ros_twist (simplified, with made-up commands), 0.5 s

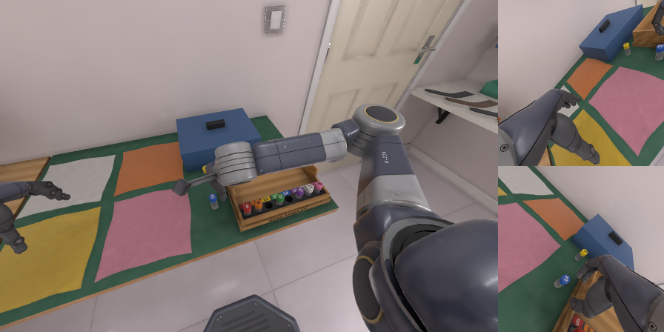R 437 -38 114, 0 0 -100, 99 16 0, 39, tips 15 20 124, 24 74 125, 7 73 126, -10 40 66, -22 39 59. L 420 339 193, 0 -1 -100, -96 29 0, 96, tips 15 12 123, 21 -106 124, 4 -106 125, -13 -107 122, -28 -104 102. Base. Camera 109 -24 551, 66 -21 -72, -31 -95 0

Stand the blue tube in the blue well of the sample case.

right_twist: {linear: {x: 0.033, y: 0.044, z: -0.093}, angular: {x: 0.00, y: 0.00, z: 0.00}}
right_gripper: {position: 0.039}
right_thumb: {thumb_x: 0.000, thumb_y: 0.000, thumb_z: 0.000}
right_index: {index_x: 0.000, index_y: 0.000, index_z: 0.000}
right_middle: {middle_x: 0.000, middle_y: 0.000, middle_z: 0.000}
right_ring: {ring_x: 0.000, ring_y: 0.000, ring_z: 0.000}
right_little: {little_x: 0.000, little_y: 0.000, little_z: 0.000}
left_twist: {linear: {x: 0.000, y: 0.001, z: 0.000}, angular: {x: 0.00, y: 0.00, z: 0.00}}
left_gripper: {position: 0.096}
left_thumb: {thumb_x: 0.000, thumb_y: 0.000, thumb_z: 0.000}
left_index: {index_x: 0.000, index_y: 0.000, index_z: 0.000}
left_middle: {middle_x: 0.000, middle_y: 0.000, middle_z: 0.000}
left_ring: {ring_x: 0.000, ring_y: 0.000, ring_z: 0.000}
left_little: {little_x: 0.000, little_y: 0.000, little_z: 0.000}
cmd_vel: {linear: {x: 0.000, y: 0.000}, angular: {z: 0.000}}
